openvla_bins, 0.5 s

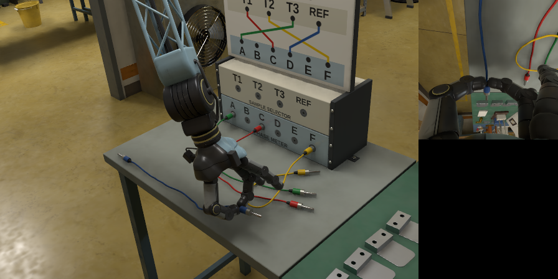R 68 154 1038, 39 86 33, 67 -51 53, 1, tips 0 -16 157, 30 108 169, 0 9 160, -30 104 172. Camera 735, -10 -85 -52

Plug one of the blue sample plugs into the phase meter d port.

137 69 164 122 48 82 0 128 132 126 128 121 132 128 121 124 128 124 129
